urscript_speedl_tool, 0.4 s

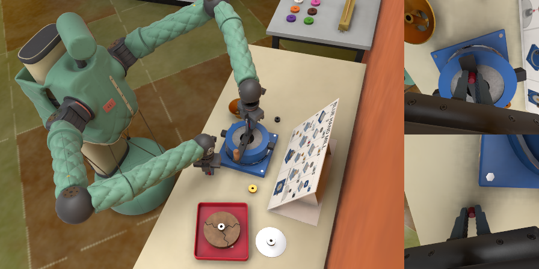R -124 1274 741, 0 100 0, 99 0 -13, 15. L 66 1154 890, 0 100 1, 60 0 -80, 15. Base. Camera 1288, -10 80 59, 99 12 0

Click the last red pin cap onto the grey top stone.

speedl(in_tool([0.000, -0.001, -0.001, 0.00, 0.00, 0.00]), a=5) # right
rq_move(255) # right
speedl(in_tool([0.000, 0.001, 0.000, 0.00, 0.01, 0.00]), a=5) # left
rq_move(176) # left
set_base([0.000, 0.000, 0.000])
